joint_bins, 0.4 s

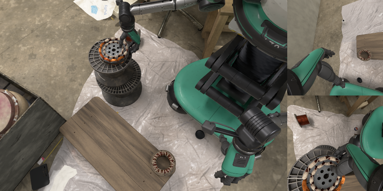R joints -9 5 48 105 30 -86 165, 212 -529 361, 47 -27 -84, -73 41 -54, 31, tips 15 26 124, 21 71 125, 4 73 125, -13 71 122, -27 69 109. L joints 18 7 -31 134 -18 -113 58, 403 93 527, -27 -19 -94, -78 -54 33, 96, tips 15 12 123, 21 -106 124, 4 -106 125, -13 -107 122, -28 -104 102. Torso joints 21. Camera 630 -3 1181, -31 -30 -90, -67 74 -2

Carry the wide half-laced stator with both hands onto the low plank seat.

125 125 128 133 127 123 130 40 128 128 128 128 127 127 128 128 128 128 128 128 128 128 128 128 128 128 128 128 128 128 255 128 128 128 128 128 128 128 128 128 128 128 128 128 128 128 128
